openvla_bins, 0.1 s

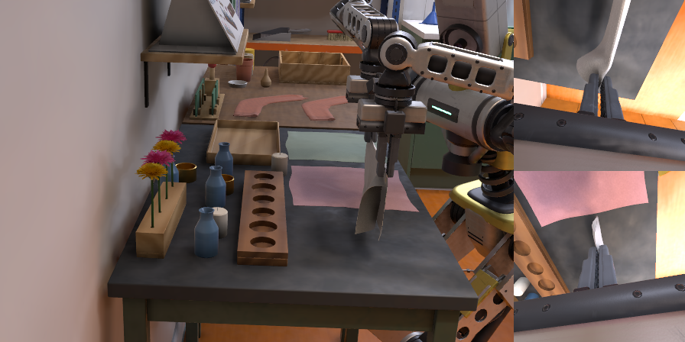R 235 -73 1367, -3 95 32, 100 4 -1, 2. L 227 -3 1169, -4 94 33, 100 4 -1, 6. Base. Camera 1352, 3 -94 -33

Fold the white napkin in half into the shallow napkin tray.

128 128 128 128 128 128 11 128 128 128 128 128 128 10 128 128 128
